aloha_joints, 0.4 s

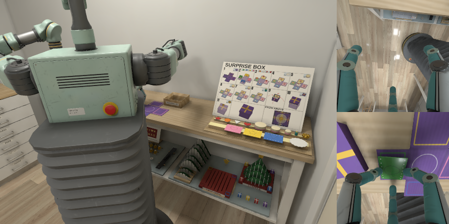R joints 91 23 -106 94 118 -87 -107, 500 -85 855, -3 2 -100, -92 -40 2, 50, tips 0 -35 147, 29 18 146, -27 15 146. L joints 103 53 -83 112 -122 128 -75, 439 267 1056, 0 0 -100, 0 -100 0, 142, tips 0 82 147, 71 -41 147, -71 -41 147. Torso joints 345. Base. Camera -653 -199 1342, 89 -6 -44, -9 -99 -4
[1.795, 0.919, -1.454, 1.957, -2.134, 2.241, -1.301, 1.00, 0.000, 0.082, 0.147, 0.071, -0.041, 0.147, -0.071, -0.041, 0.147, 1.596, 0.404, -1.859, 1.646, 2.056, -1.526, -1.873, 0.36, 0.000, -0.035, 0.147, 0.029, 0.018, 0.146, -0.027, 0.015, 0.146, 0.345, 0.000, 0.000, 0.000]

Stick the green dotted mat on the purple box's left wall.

[1.794, 0.919, -1.454, 1.956, -2.134, 2.240, -1.301, 1.00, 0.000, 0.082, 0.147, 0.071, -0.041, 0.147, -0.071, -0.041, 0.147, 1.589, 0.400, -1.857, 1.636, 2.054, -1.529, -1.889, 0.25, 0.000, -0.032, 0.146, 0.027, 0.016, 0.146, -0.027, 0.015, 0.146, 0.345, 0.000, 0.000, 0.000]
